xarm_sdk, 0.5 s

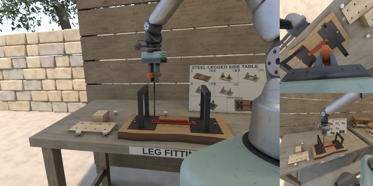R 575 -42 240, 0 0 -100, 96 26 0, 19. Camera -85 379 355, 86 -45 -22, -47 -88 -4
arm.set_servo_cartesian([574.5, -42.4, 240.1, 179.8, -0.2, 105.2])
arm.set_gripper_position(149)

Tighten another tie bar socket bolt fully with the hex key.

arm.set_servo_cartesian([575.6, -42.9, 236.4, 179.8, -0.2, 110.4])
arm.set_gripper_position(0)
